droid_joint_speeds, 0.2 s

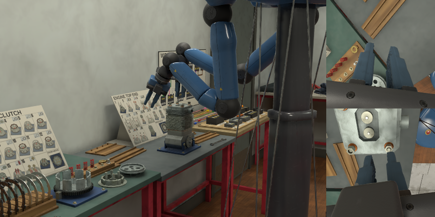R joints -41 39 77 0 -112 89, 510 165 1074, 5 5 -100, -73 -68 -6, 21. L joints 31 -14 143 0 -98 126, 364 390 1066, 44 27 -85, -28 -86 -42, 22. Torso joints 782. Base. Camera -1344 1064 1349, 90 -39 -17, -40 -92 0

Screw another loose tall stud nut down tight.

[0.00, 0.14, -0.17, -0.01, -0.01, -1.98, 0.78, 0.00, 0.00, 0.00, 0.00, 0.00, 0.00, 0.76, 0.000, 0.000, 0.000, 0.00]
